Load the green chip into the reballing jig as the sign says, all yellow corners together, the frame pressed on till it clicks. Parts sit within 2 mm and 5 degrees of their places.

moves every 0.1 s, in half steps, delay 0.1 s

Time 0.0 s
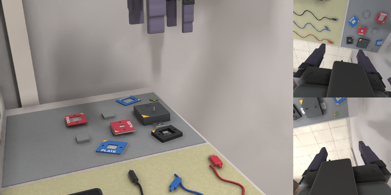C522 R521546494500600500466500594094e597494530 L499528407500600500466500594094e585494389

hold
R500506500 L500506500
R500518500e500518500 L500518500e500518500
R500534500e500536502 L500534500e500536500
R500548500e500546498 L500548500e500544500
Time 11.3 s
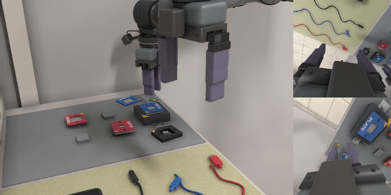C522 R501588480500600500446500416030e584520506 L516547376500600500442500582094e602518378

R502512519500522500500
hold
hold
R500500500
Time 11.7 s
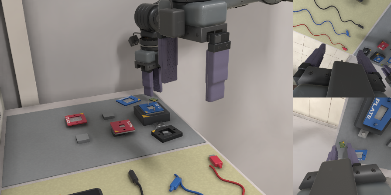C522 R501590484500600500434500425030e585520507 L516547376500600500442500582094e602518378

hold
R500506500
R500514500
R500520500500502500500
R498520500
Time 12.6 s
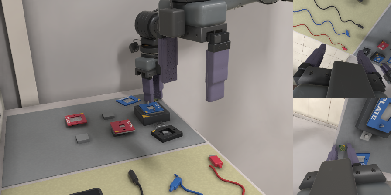C522 R501596484500600500433500425030e584519510 L515547376500600500442500582094e602518378

R500500500500500500482
hold
R500500500
hold
hold
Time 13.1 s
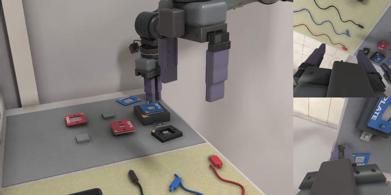C522 R501596484500600500433500425016e584520510 L516547376500600500442500582094e602518378

hold
R500486500
R500468498
R500452490500504500500
R499446475500512500500
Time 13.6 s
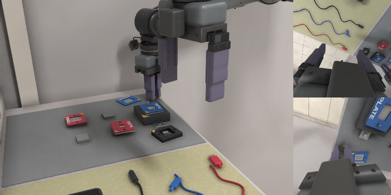C522 R501592484500600500433500425016e585520508 L515547376500600500442500582094e602518378

R495452448500526500500
R493466423500538500500
R494484408500544500500
R494502407500544500500
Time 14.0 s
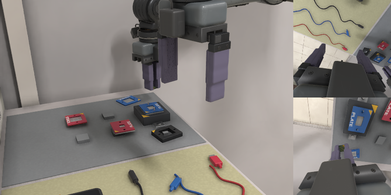C522 R500582473500600500421500439016e584520504 L516547376500600500442500582094e602518378

R495514421500538500500
R496518442500528500500
R499514469500516500500
R500510490
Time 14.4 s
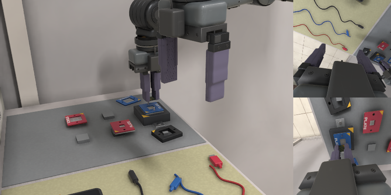C522 R499584456500600501407500464016e576520502 L515547376500600500442500582094e602518378

hold
R500502500498500500500
hold
hold
